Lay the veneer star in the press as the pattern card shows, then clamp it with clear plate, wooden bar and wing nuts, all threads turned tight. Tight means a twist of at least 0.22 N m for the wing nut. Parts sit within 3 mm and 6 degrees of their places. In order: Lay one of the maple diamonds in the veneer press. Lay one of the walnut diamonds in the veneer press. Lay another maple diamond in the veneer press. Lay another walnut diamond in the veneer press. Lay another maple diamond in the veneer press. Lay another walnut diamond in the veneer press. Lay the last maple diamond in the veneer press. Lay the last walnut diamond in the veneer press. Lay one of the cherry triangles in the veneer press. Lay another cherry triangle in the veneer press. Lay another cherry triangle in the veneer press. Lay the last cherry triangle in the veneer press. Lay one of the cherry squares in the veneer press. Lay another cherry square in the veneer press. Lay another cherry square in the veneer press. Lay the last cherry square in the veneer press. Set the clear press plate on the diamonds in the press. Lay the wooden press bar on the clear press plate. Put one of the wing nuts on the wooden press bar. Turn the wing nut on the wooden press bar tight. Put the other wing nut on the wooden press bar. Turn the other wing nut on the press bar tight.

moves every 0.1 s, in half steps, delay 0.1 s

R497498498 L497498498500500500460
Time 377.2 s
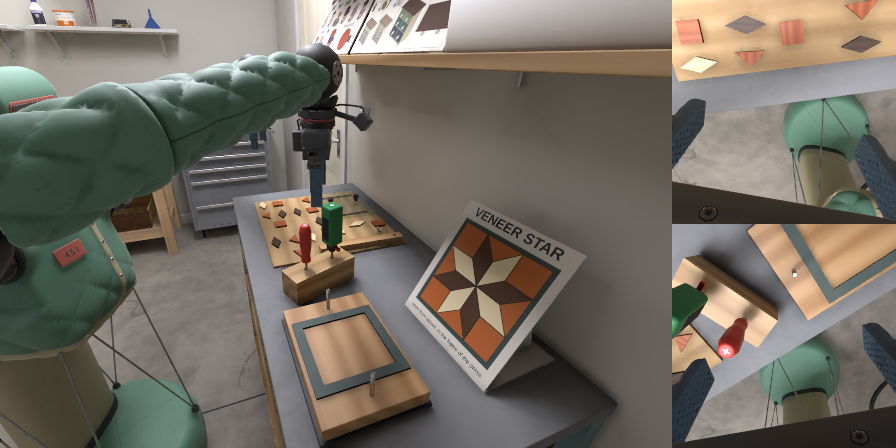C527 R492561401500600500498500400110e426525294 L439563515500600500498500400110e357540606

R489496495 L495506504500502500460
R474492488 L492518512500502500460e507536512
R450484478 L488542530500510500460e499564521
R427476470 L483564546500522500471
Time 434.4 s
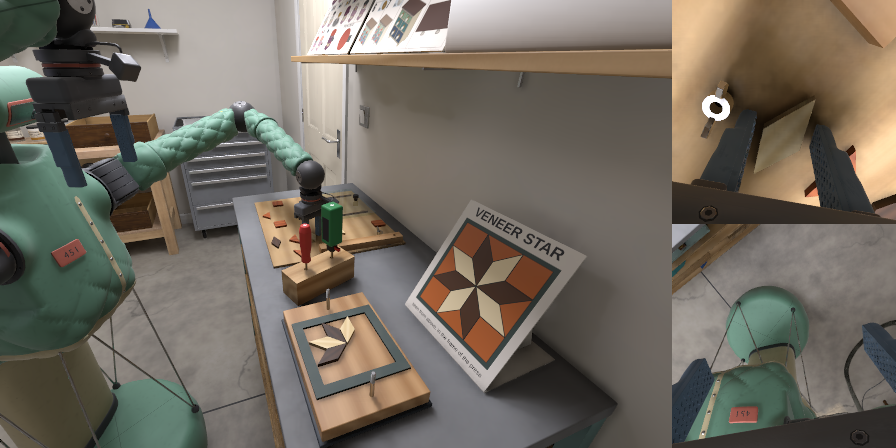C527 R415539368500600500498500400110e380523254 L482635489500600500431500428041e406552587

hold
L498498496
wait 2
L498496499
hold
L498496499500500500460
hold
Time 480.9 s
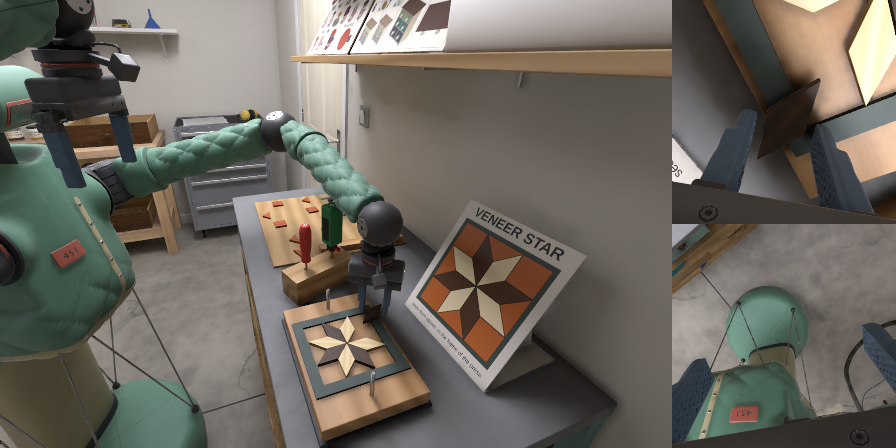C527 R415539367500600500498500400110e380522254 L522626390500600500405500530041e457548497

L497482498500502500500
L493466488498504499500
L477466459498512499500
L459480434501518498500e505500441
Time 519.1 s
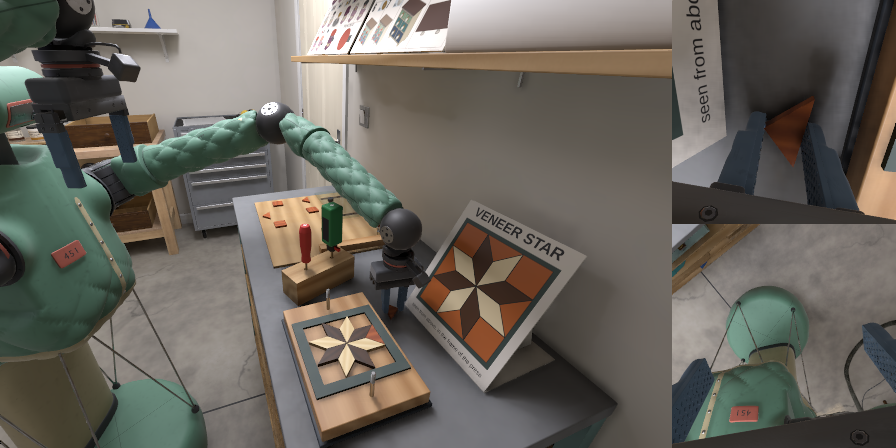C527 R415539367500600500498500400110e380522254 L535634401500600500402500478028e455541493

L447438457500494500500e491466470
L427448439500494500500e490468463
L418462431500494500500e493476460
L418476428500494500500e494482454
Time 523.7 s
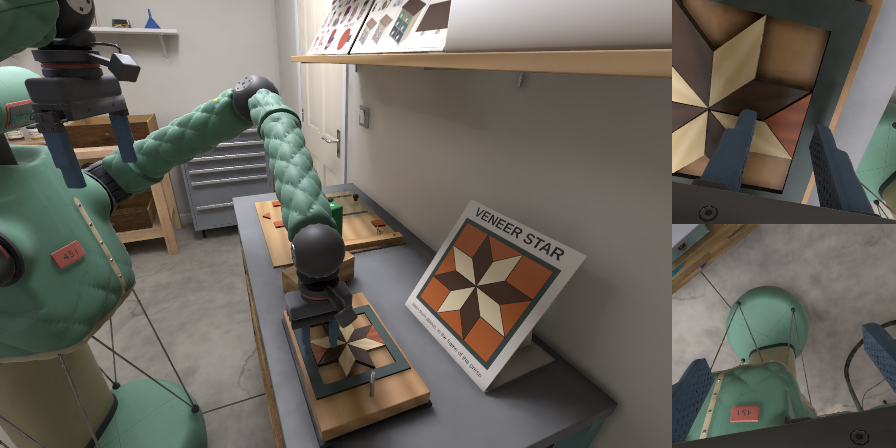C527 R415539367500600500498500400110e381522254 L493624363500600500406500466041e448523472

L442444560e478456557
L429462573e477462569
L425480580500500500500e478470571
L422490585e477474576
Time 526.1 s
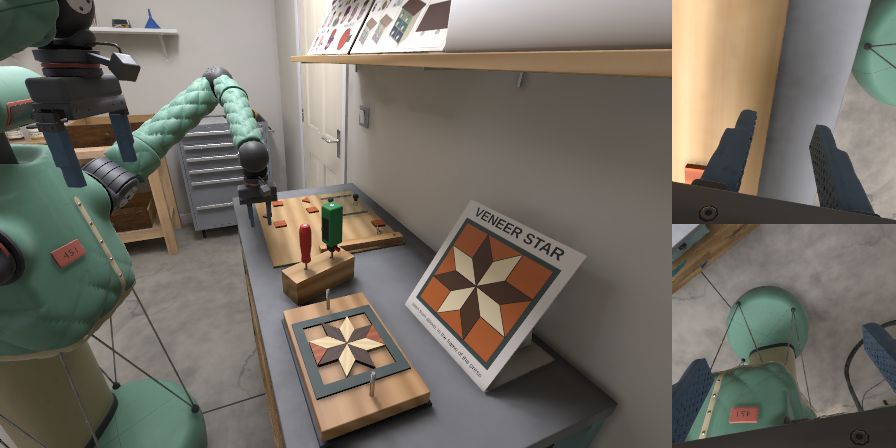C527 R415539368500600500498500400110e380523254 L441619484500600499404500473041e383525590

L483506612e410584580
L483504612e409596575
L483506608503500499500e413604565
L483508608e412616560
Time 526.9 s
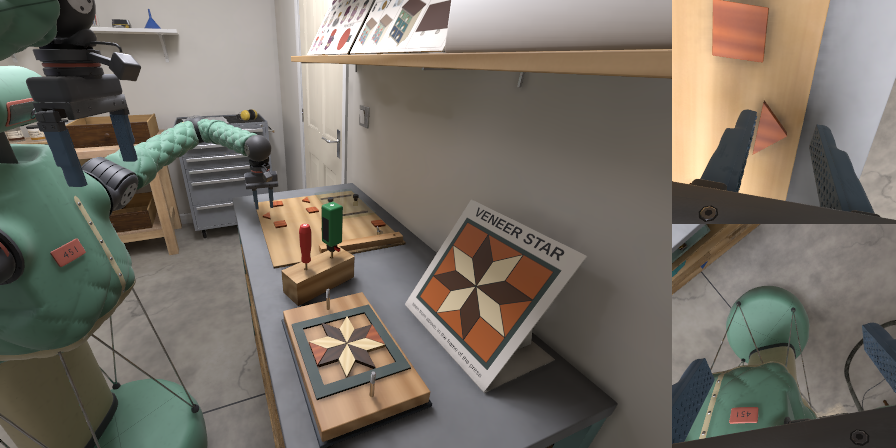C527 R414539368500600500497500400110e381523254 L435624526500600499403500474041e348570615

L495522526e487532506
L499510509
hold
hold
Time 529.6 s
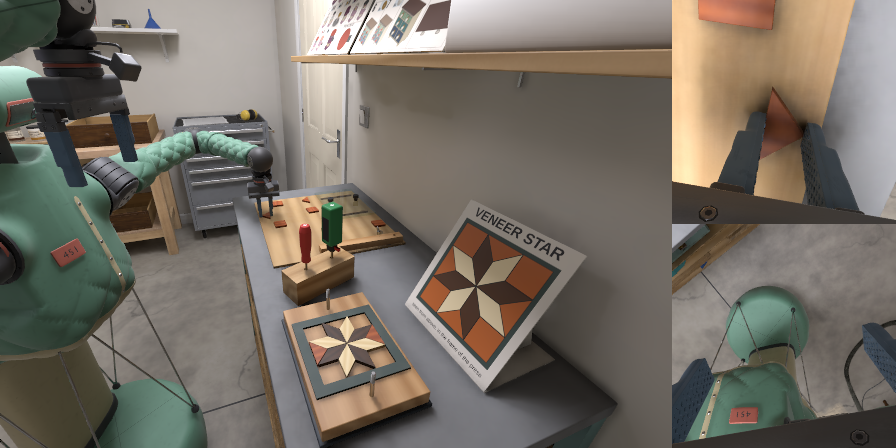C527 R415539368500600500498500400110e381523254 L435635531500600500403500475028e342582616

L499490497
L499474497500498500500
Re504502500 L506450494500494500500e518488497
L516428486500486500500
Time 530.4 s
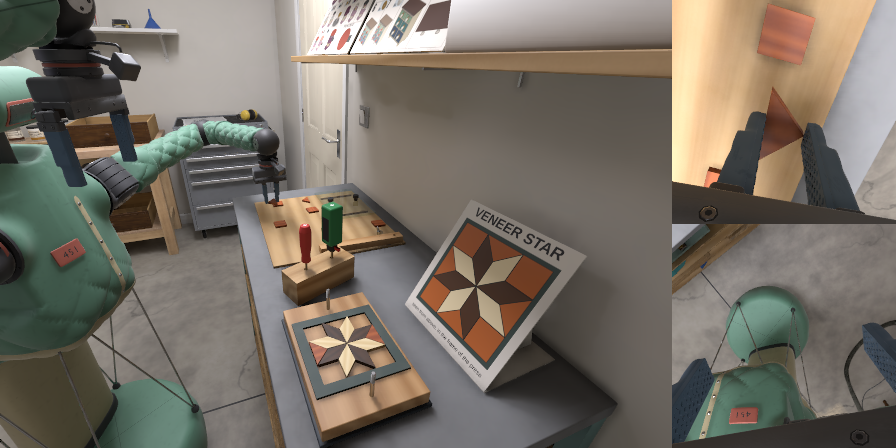C527 R415539368500600500497500400110e380523254 L447616523500600500409500458028e359568612

L587482439500476500500e605424458
L589488438499476497500
L589492438499476497500
L588494437499476497500e602448442
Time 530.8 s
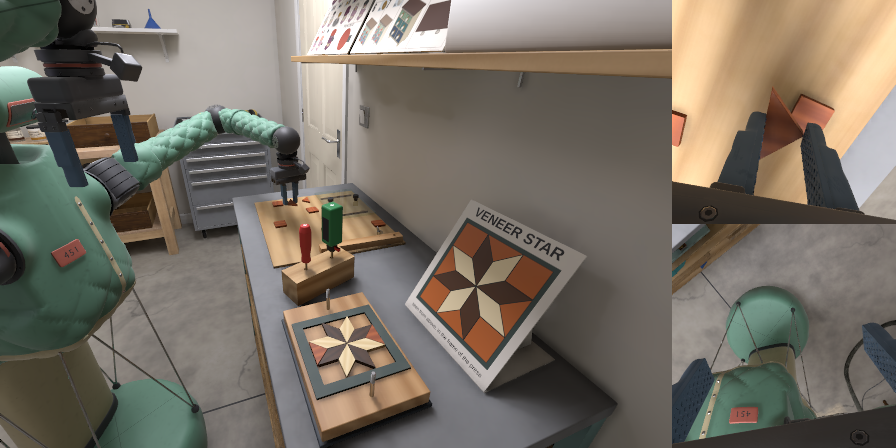C527 R415539368500600500498500400110e381523254 L463614512500600500416500445028e375557606

L590494437501476498500e604450434
L589492438501478498500e598458432
L590494437500476500500e599466428
L589494436498476499500e592470426
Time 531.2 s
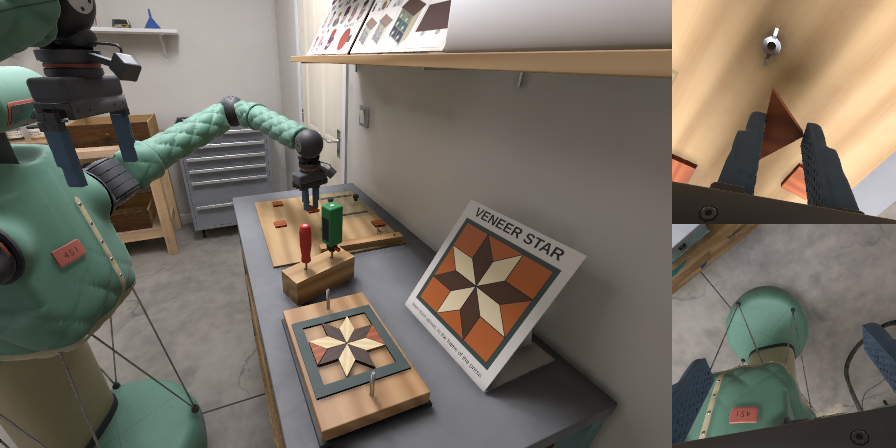C527 R415539368500600500498500400110e380523254 L483614499499600500427500432028e395547593

L586494436499478497500e587474423
L586492436499478497500e584480421
L587492435501476498500e586486415
L587494435501476498500e585492412
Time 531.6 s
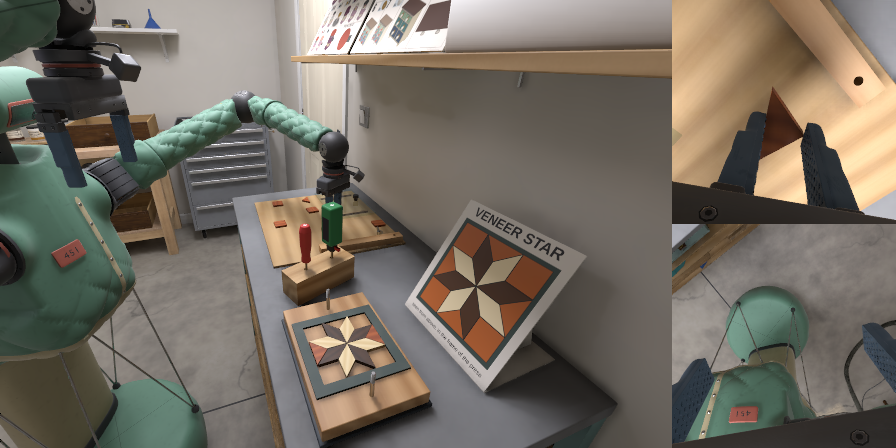C527 R415539368500600500498500400110e380523254 L502613485499600500440500420028e413541578

L585492434499476497500e579492410
L583492434499478497500e574496410
L582492431499478497500e573500404
L580492430500476500500e571504401
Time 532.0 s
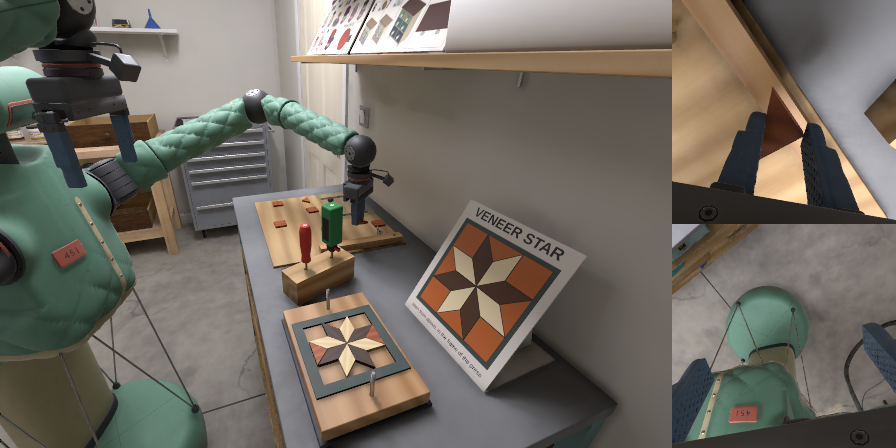C527 R415539368500600500497500400110e380523254 L520612471500600500454500411028e428538560

L577492428500476500500e569508397
L575492424499478497500e562510395
L569492418499478497500e560514391
L562488414499476497500e556514386
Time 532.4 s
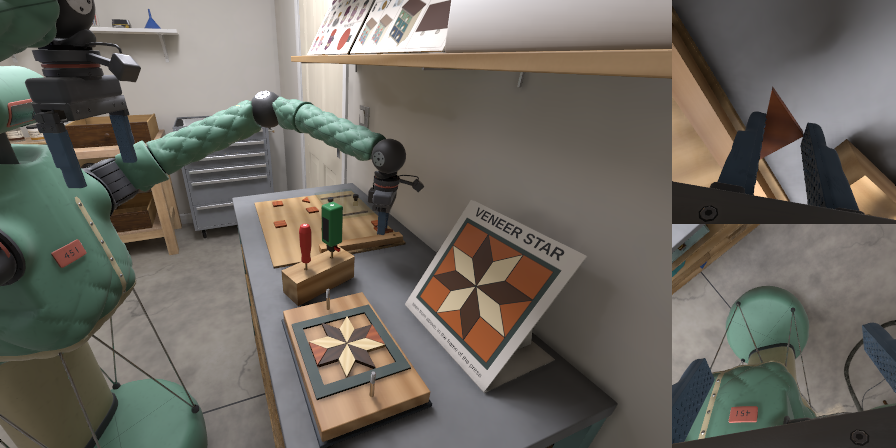C527 R415539368500600500498500400110e380523254 L537612454499600500470500405028e440538540

L548488410501476498500e547514390
L528492404501476498500e542516394
L504494398499476497500e533508405
L477496399498478499500e522502421
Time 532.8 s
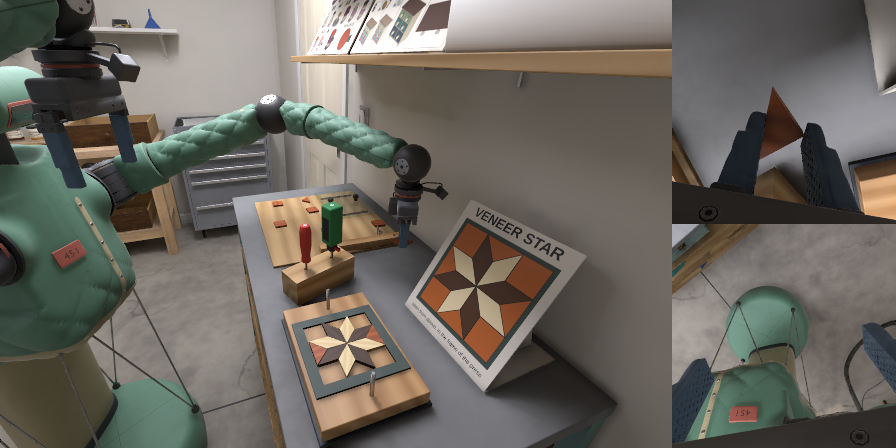C527 R415539367500600500498500400110e380523254 L546610434500600500487500401028e449539519

L457498404498478499500e516498434
L444500409500476500500e510496444
L434502415500476500500e508494450
L425504416500476500500e505492456
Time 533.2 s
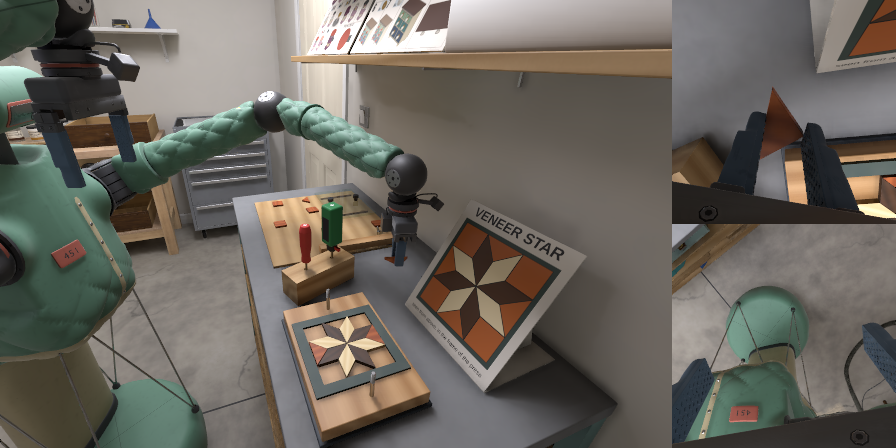C527 R414539368500600500498500400110e380522254 L537611414500600500504500400028e451535507

L420504420498476499500e503488459
L417504425499478502500e500486460
L415506429499478502500e499486457
L416510434500478500500e501490458
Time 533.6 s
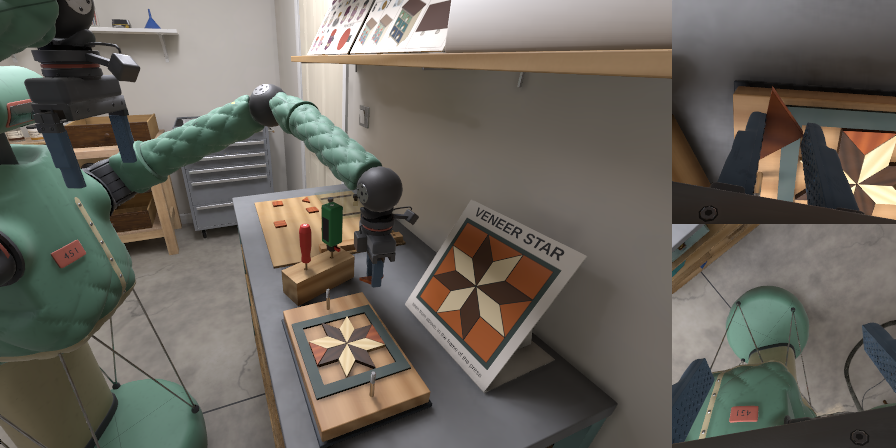C527 R414539367500600500497500400110e380522254 L520612397500600500521500402028e450530500

L418520438500480500500e503496459
L425534443499484502500e506504457
L441544455499490502500
L466542476
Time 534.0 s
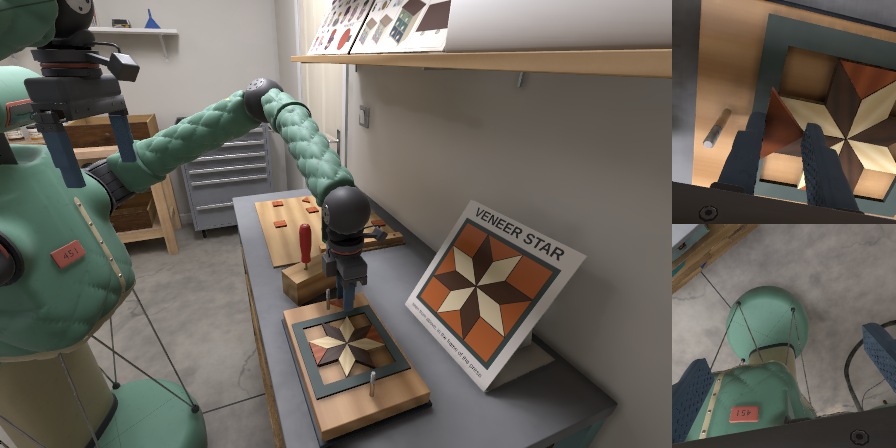C527 R414539367500600500498500400110e380522254 L504618384500600500534500406028e449526493

L485532493
L494514501
hold
hold
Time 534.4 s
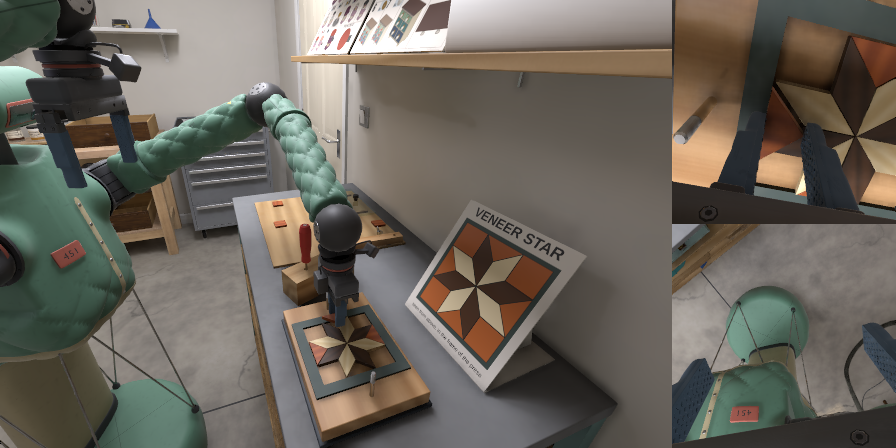C527 R415539368500600500498500400110e381522254 L501624381500600500535500406028e450528491

hold
hold
hold
L500498504
hold
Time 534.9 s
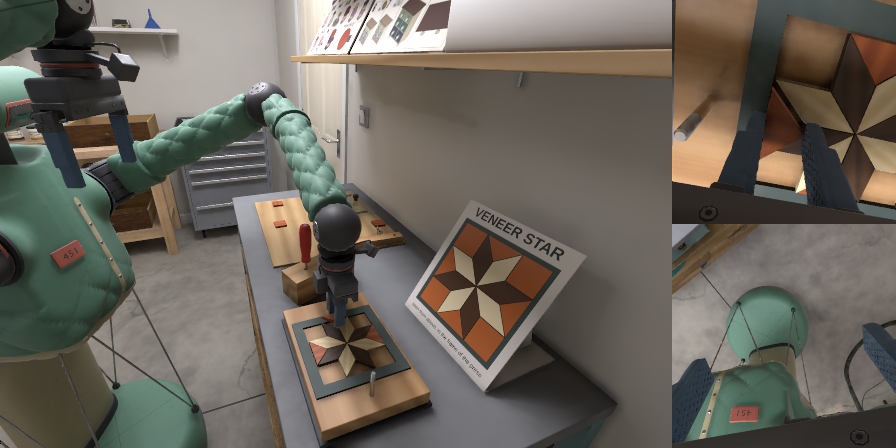C527 R414539367500600500497500400110e380522254 L501624381500600500534500406028e450528491

hold
L498496503
hold
hold
L498502503
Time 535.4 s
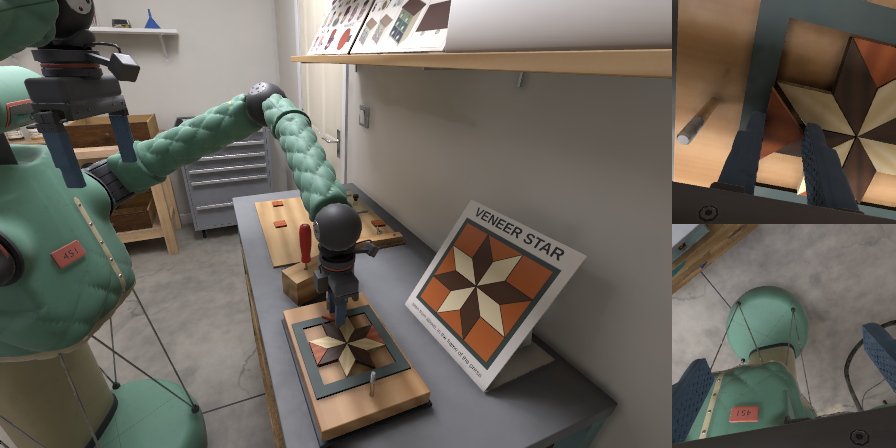C527 R415539367500600500498500400110e380522254 L501624382500600500534500406028e450528491

L498510503
L498512503
L497508501
hold
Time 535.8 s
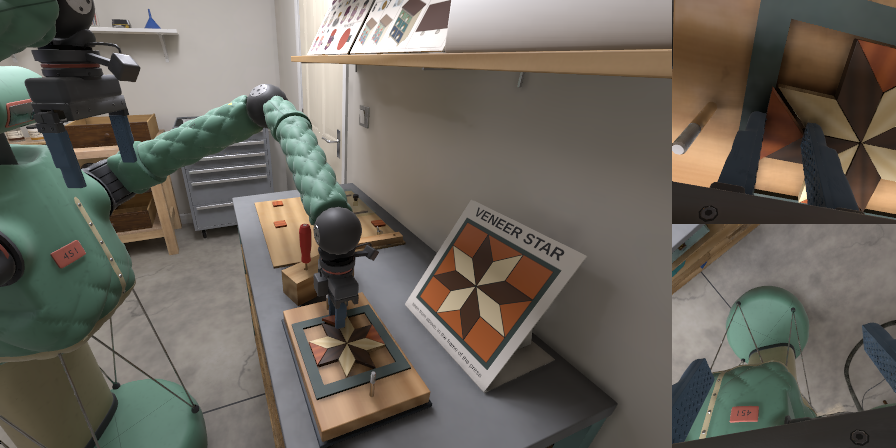C527 R415539368500600500498500400110e380522254 L502626382500600500534500406028e451529491

L498500499
hold
L498498499
L498498499
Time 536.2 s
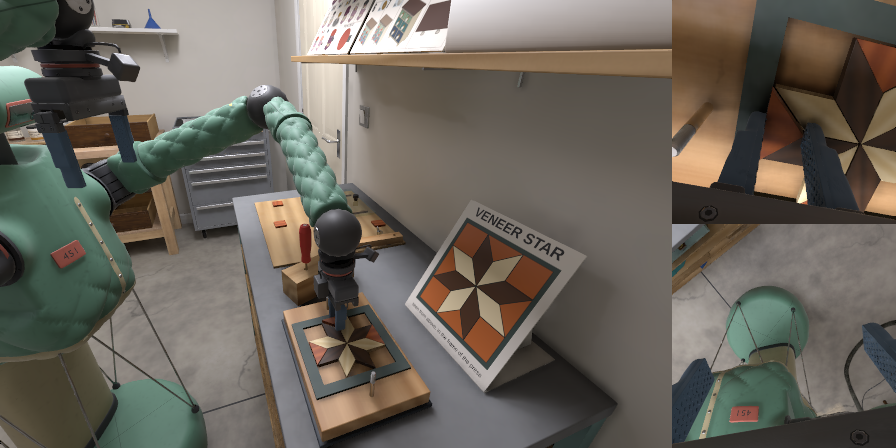C527 R414539367500600500498500400110e380522254 L502627382500600500534500406028e451530491

L500500500
L499500502
hold
hold
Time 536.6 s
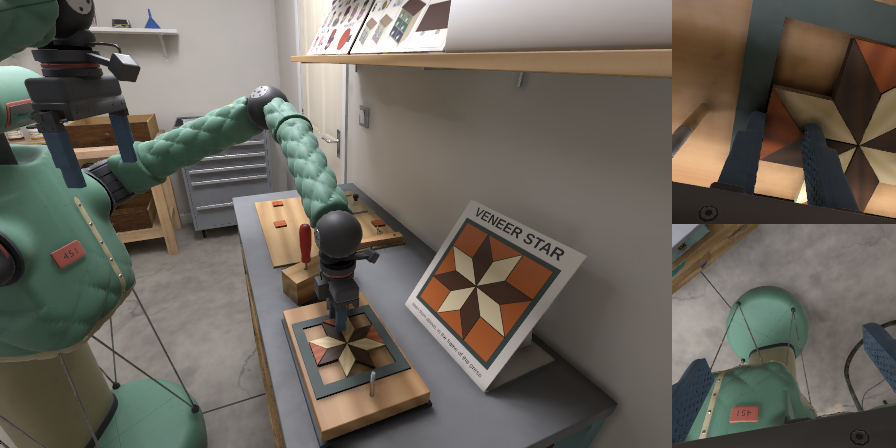C527 R415539367500600500498500400110e380522254 L502627381500600500534500406028e451530490

hold
L498498503498500499513
hold
hold
L497496501
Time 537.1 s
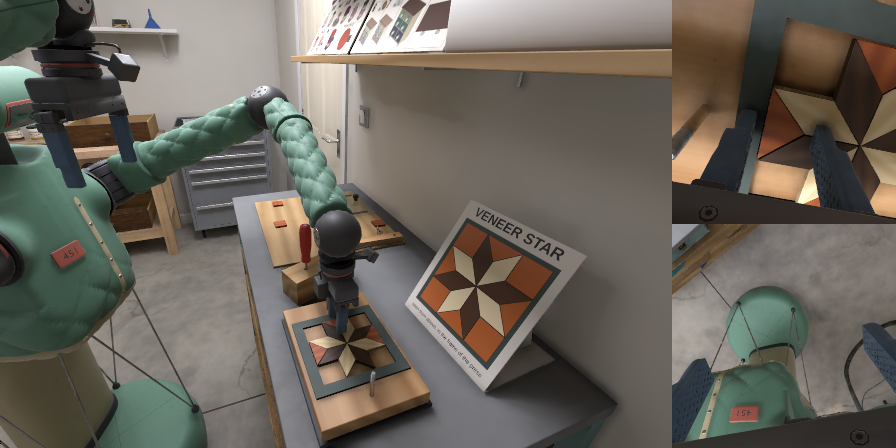C527 R415539368500600500498500400110e380522254 L502627381500600500534500406041e451530491

L497488501e503504485
L499472502e499496487
L503448507500496500500e496488495
L513422520500490500500e491480506
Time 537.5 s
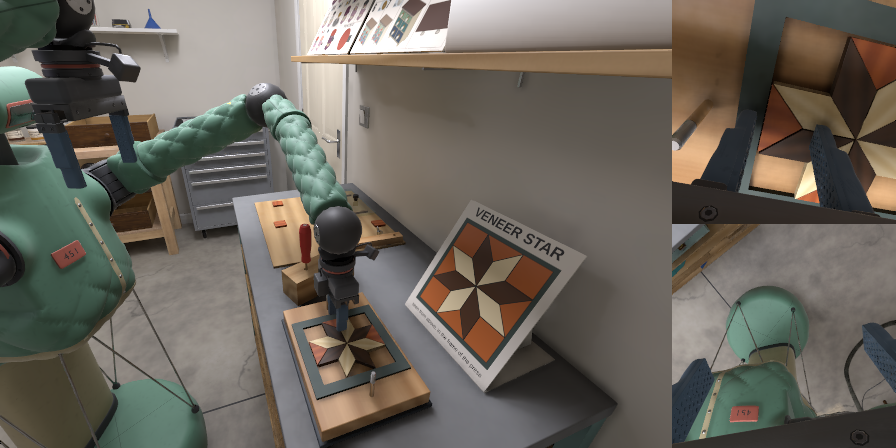C527 R415539367500600500498500400110e380522254 L502624381500600500535500406041e450529490

L527416539500484500500e489480517
L548434562500480500500e493492526
L564458579500478500500e498506532
L570484588500476500500e504520534
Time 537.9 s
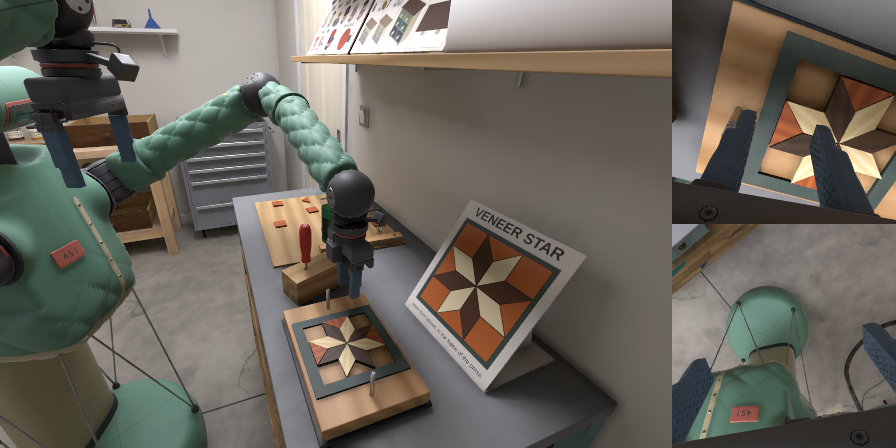C527 R414539368500600500498500400110e381522254 L511609393500600500547500412041e447523498

L569496592500476500500e507524533
L567502593500478500500e508526531
L563502595501478498500e508526529
L560504595501476498500e508528529
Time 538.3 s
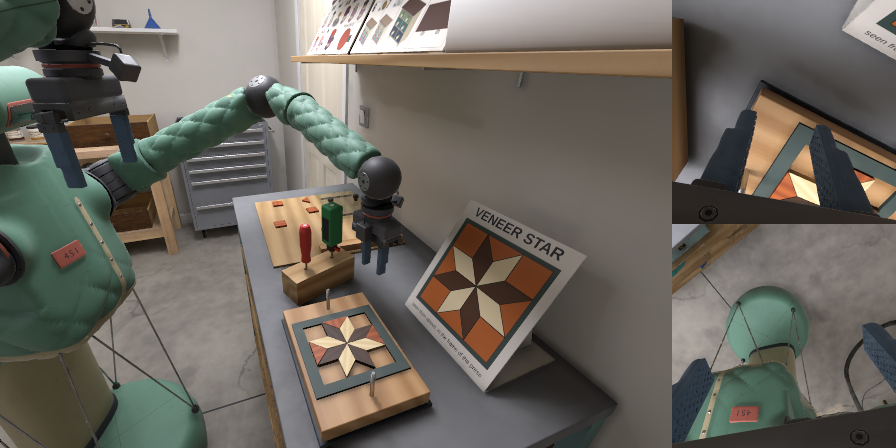C527 R415539368500600500497500400110e380522254 L524609409500600499560500420041e447525505

L557504601501476498500e506528532
L551504602500478500500e504526534
L542506608500478500500e502524537
L531508610500476500500e496520543
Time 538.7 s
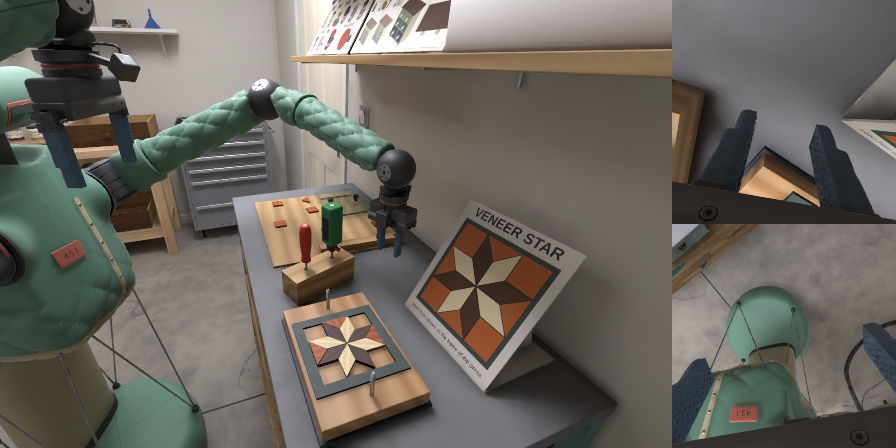C527 R415539368500600500498500400110e380522254 L536611430500600500572500431041e446528515

L516510612501476498500
L497510612501476498500e489538576
L480512613500476500500
L466512612500478500500
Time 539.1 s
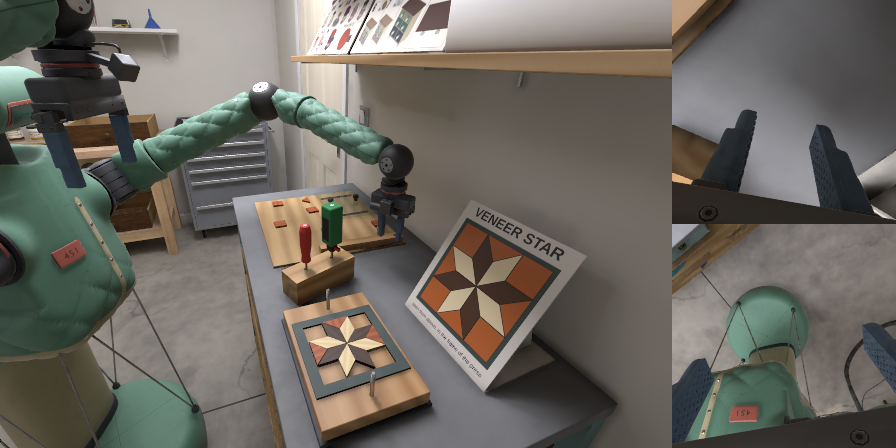C527 R414539367500600500498500400110e380523254 L538614453500600500583500445041e442530529

L457508608500478500500
L449506605500476500500e459526590
L447506601500476500500e457532589
L444508602500476500500e452524583
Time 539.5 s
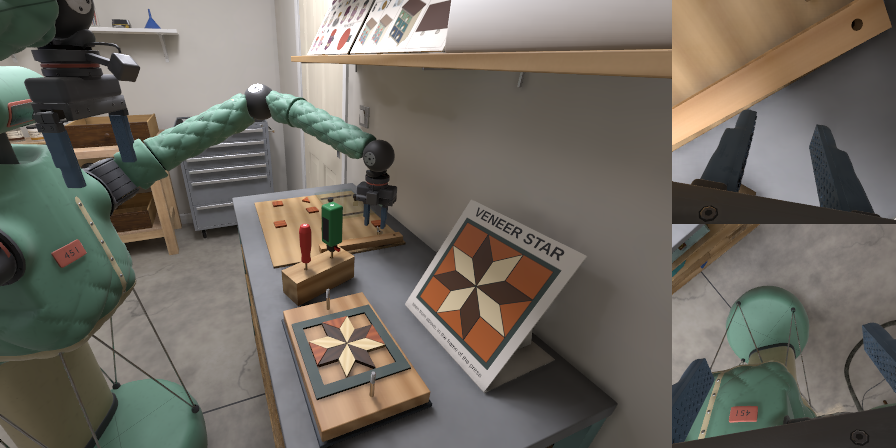C527 R414539367500600500498500400110e380523254 L530616475501600500591499460041e433533550

L444504599500478500500
L440504597501478503500e447540582
L436504599501476503500e443548585
L436506599500476500500e440536575
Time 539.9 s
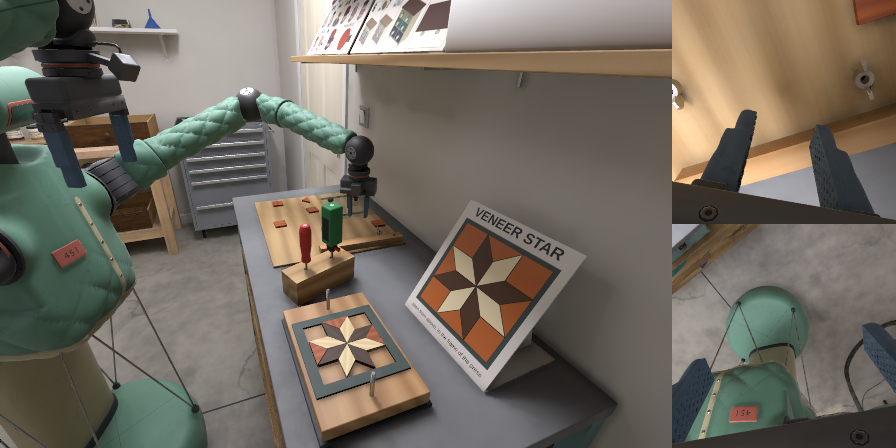C527 R414539368500600500498500400110e380523254 L518618496500600500597500475041e420538569

L437502598500478500500
L435502594500478500500e433546571
L435504594502476501500e432554568
L436504597502476501500e427544562
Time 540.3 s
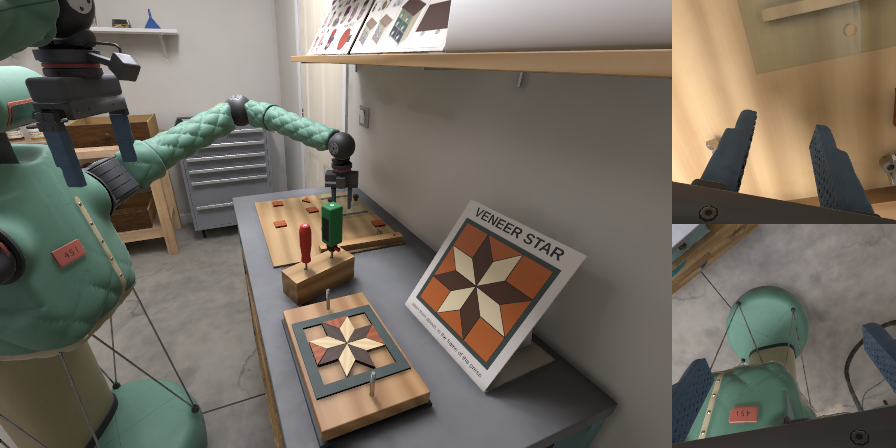C527 R414539368500600500498500400110e380523254 L505619516501600500600499492041e404546587

L436502592499478502500e426530552
L434502591499478502500
L434502591502476501500
L433502593502476501500
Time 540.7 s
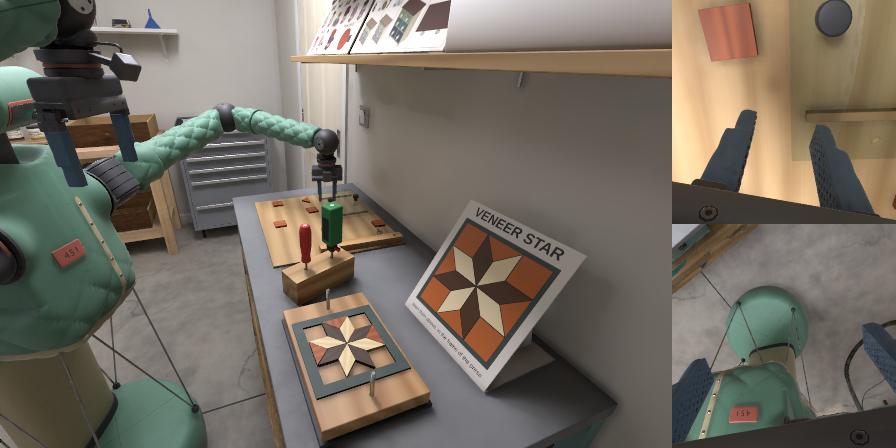C527 R414539368500600500498500400110e380523254 L491621536500600499600500509041e385554600

L435504594500476500500e421560542
L436504592500478500500e421562537
L436510589502480501500
L437518588502486501500
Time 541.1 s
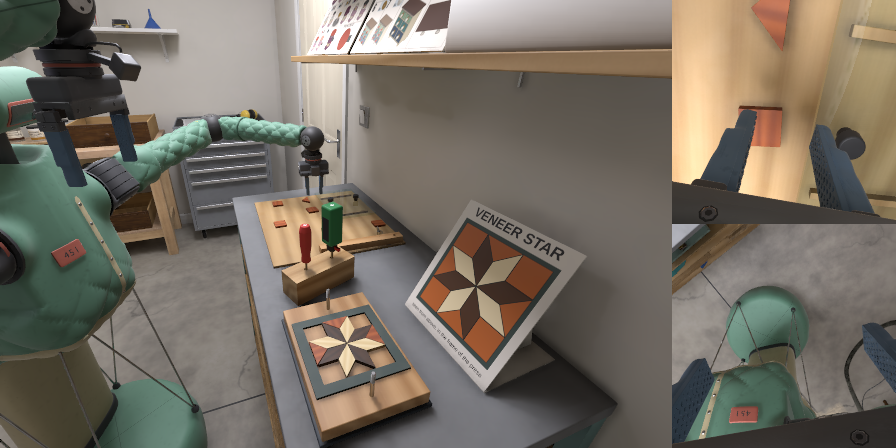C527 R415539368500600500498500400110e380523254 L476622559500600500596500527041e361570612

L447524571502492501500
L465526547
L484522521
hold
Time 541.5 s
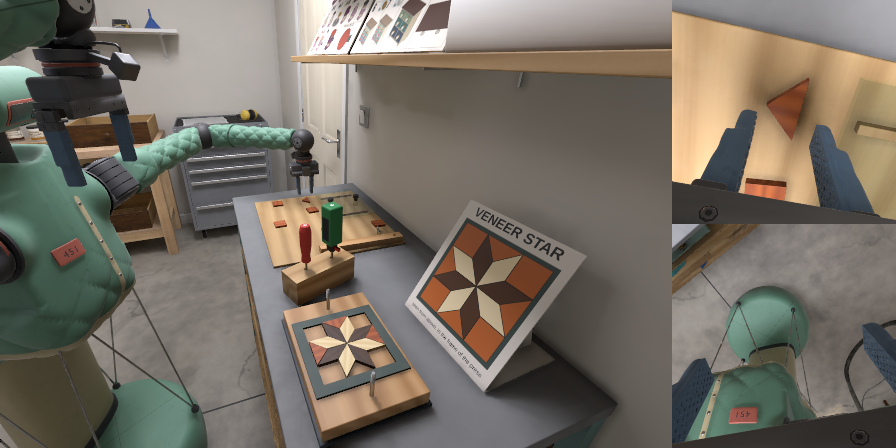C527 R414539368500600500497500400110e380523253 L469628569500600500595500531041e352577615

L498500499
hold
hold
hold
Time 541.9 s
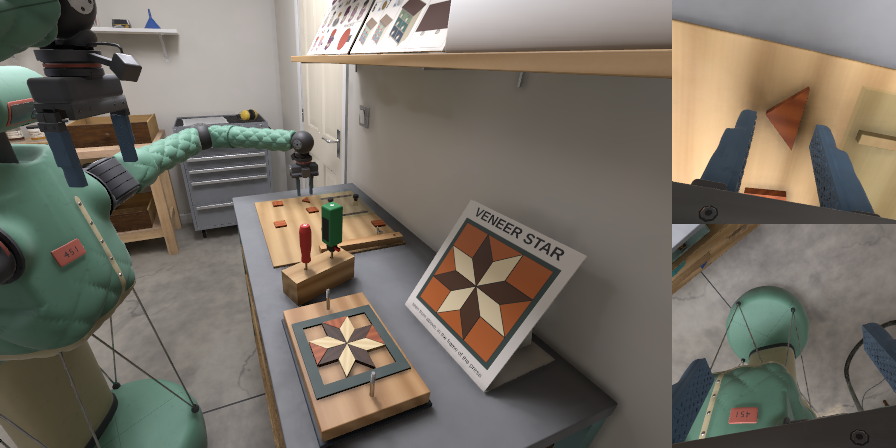C527 R415539368500600500498500400110e380523253 L469629570500600500595500531041e351577615

hold
L499496494
hold
hold
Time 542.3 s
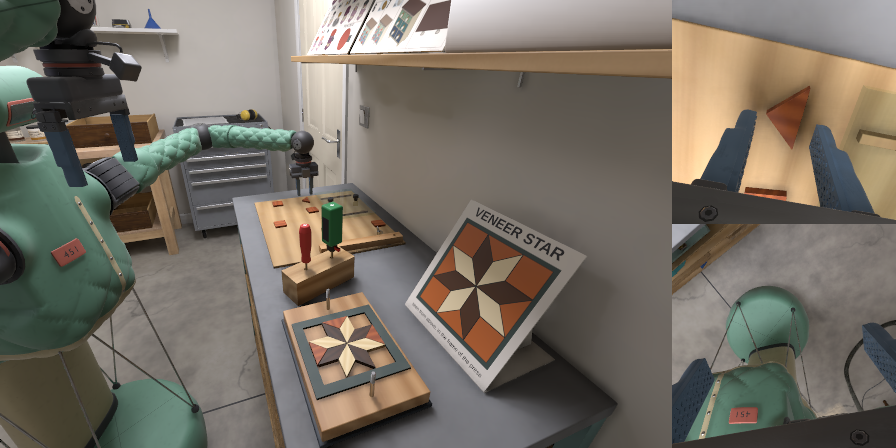C527 R415539368500600500498500400110e380523254 L469629570500600500595500531041e351577615

hold
L497502498
L497510498
L497518498
L498522499
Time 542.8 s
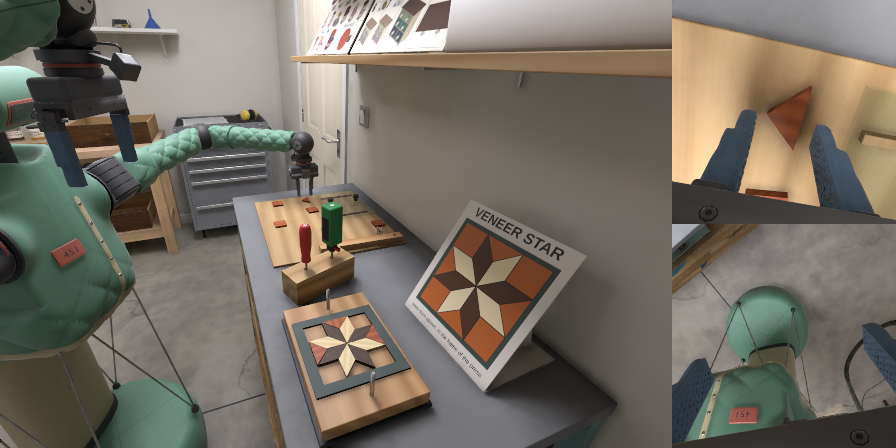C527 R415539368500600500498500400110e380523253 L469631570500600500595500531041e351578615

L498520499
L498514499
hold
hold
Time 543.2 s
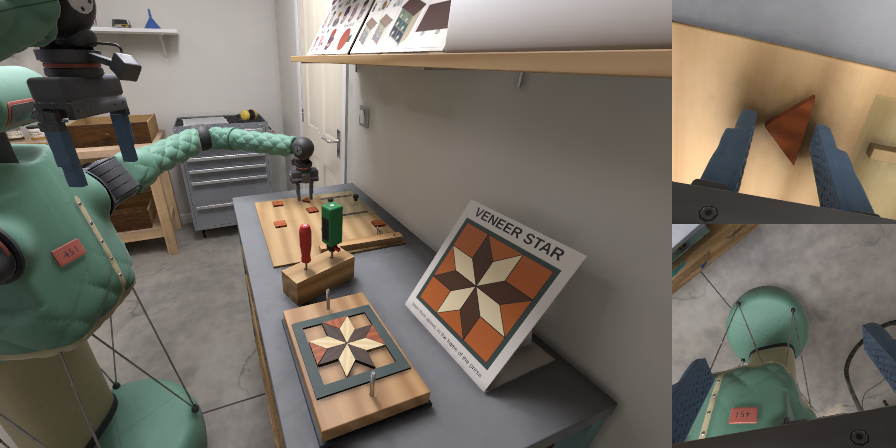C527 R415539368500600500498500400110e380523253 L469635570500600500595500531041e351578615

hold
L498496496500500500460
hold
L498498499
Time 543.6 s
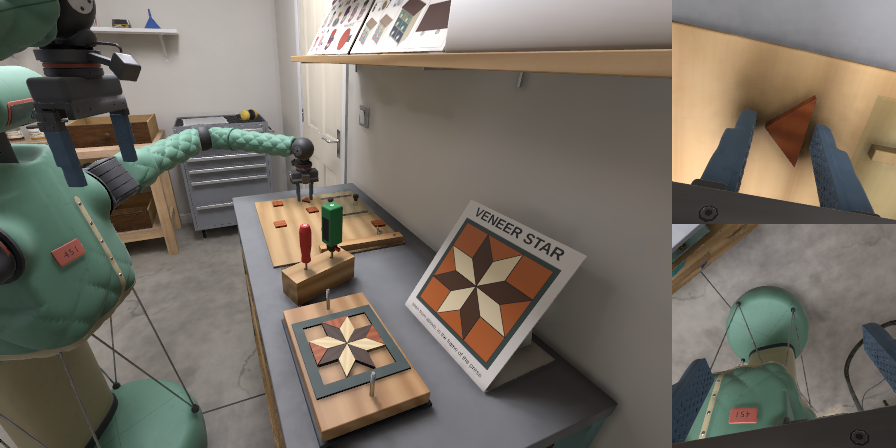C527 R415539368500600500498500400110e380523253 L469635569500600500595500531028e351578615

hold
L498496499
hold
L499486497
L499470497
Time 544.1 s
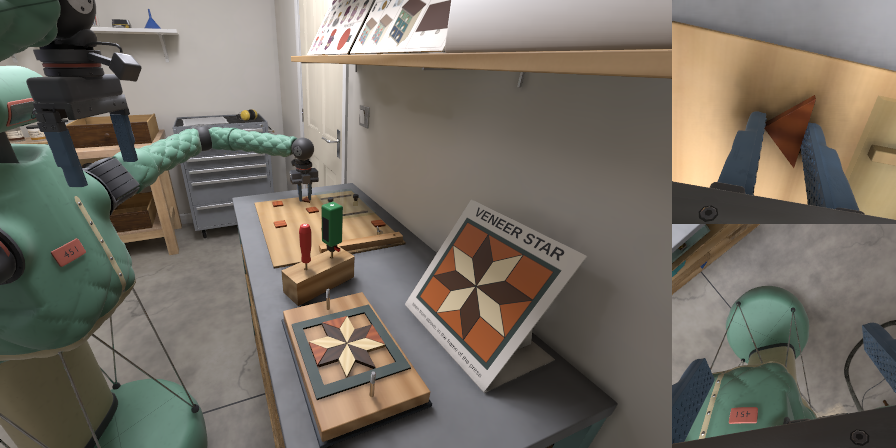C527 R415539368500600500498500400110e380523253 L469635570500600500595500531028e351578615

L505450484
L519432462e540462490
L534432436
L548448417500500500500
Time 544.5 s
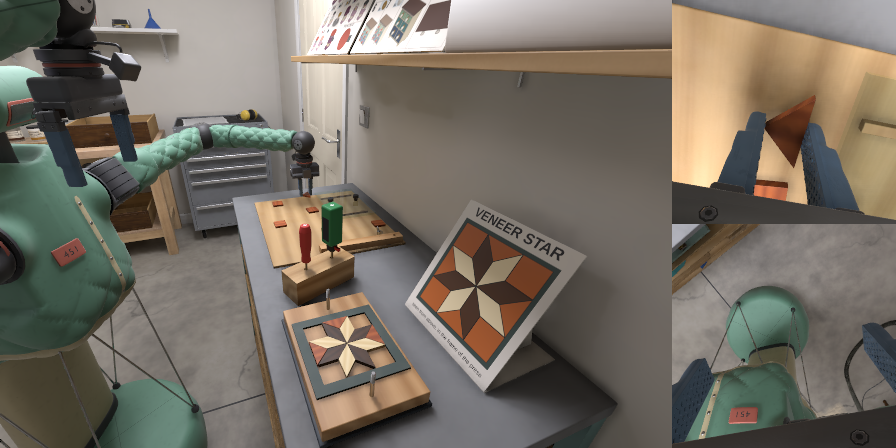C527 R414539368500600500497500400110e380523253 L471627566500600500595500531028e354575614

L554472404
L555484402e596446462
L558488399e596446457
L555492402e597454453
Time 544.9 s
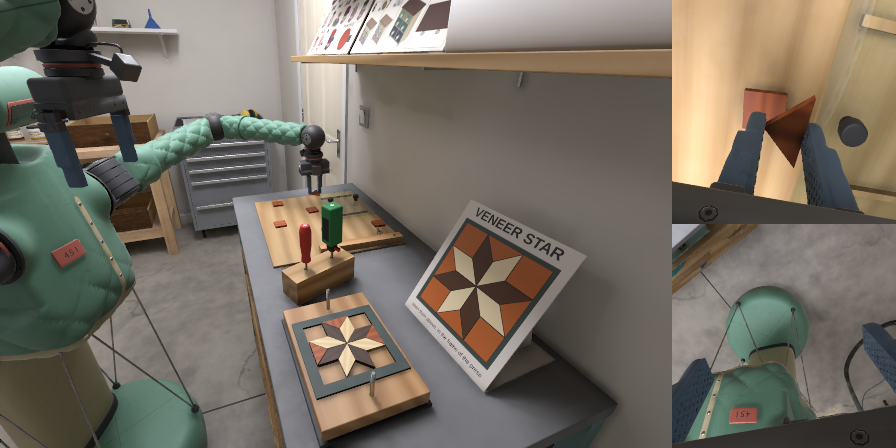C527 R415539368500600500498500400110e380523254 L482620548499600500595500531028e371564608

L555492402e595456449
L555492402
L558492399
L556494401
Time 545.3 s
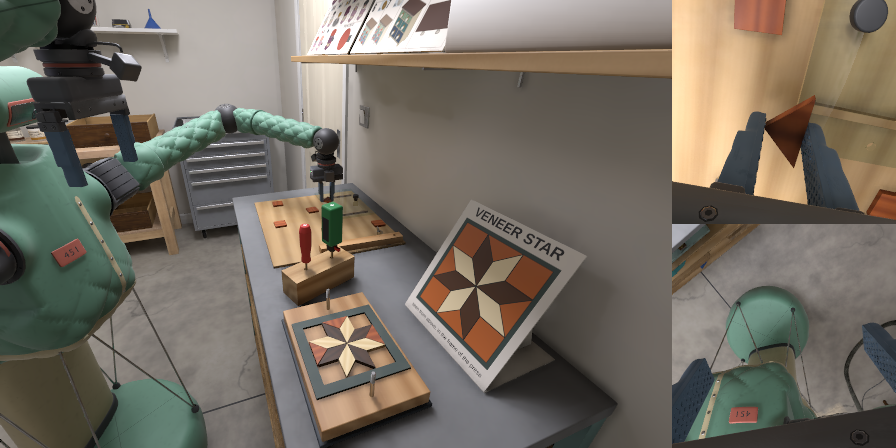C527 R415539368500600500498500400110e380523254 L494619527500600500595500531028e390555598

L555494402498506499500e592474431
L556492401498514499500e591474425
L556492398501522498500e591480421
L554492401501528498500e587488420
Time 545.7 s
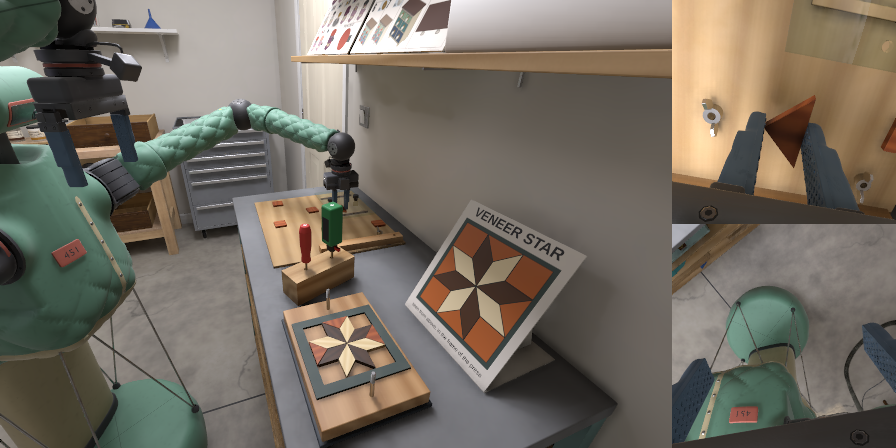C527 R415539368500600500498500400110e380523254 L507618507499600500597501526028e408549585

L553494399499530497500e585492416
L553492399498530499500e581496414
L549494401500530500500e578502412
L549494398500530500500e575504408
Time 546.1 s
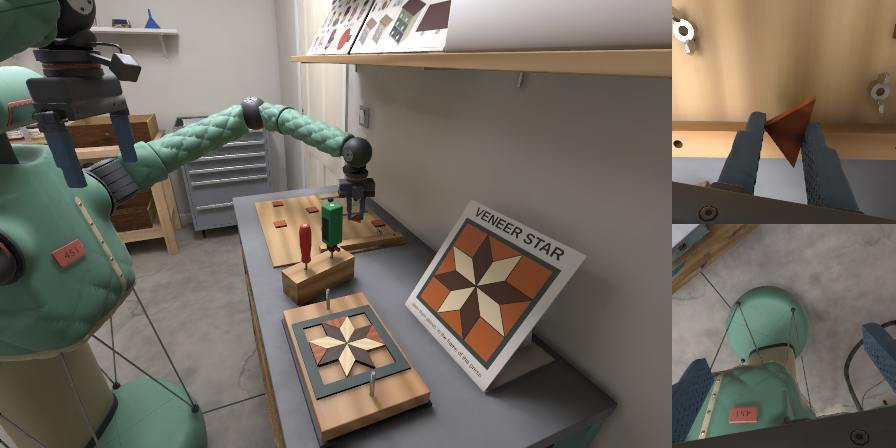C527 R415539368500600500498500400110e380523254 L518617486500600500600500506028e424546569

L544494398499528497500e571508408
L541494398499528497500e564506408
L537494393498530499500e565512402
L531494392500530500500e559512400
